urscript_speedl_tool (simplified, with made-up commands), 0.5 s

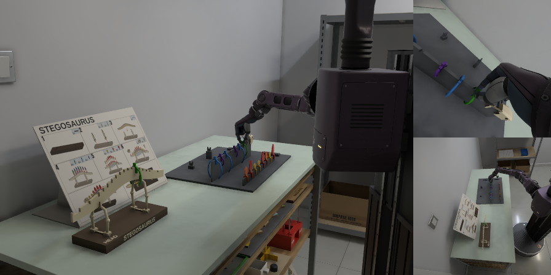R 149 375 1597, 0 100 0, -90 0 44, 0, tips 12 31 104, 13 47 106, 5 37 57, -8 33 51, -17 33 46. Base. Camera 474, 0 22 98, 100 0 0

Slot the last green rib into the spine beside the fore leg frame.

speedl(in_tool([0.003, 0.001, -0.068, 0.00, 0.00, 0.00]), a=5)
rq_move(255)
set_thumb([0.000, 0.000, 0.000])
set_index([0.000, 0.000, 0.000])
set_middle([0.000, 0.002, -0.001])
set_ring([0.000, 0.000, 0.000])
set_little([-0.001, 0.002, -0.002])
set_base([0.000, 0.000, 0.000])
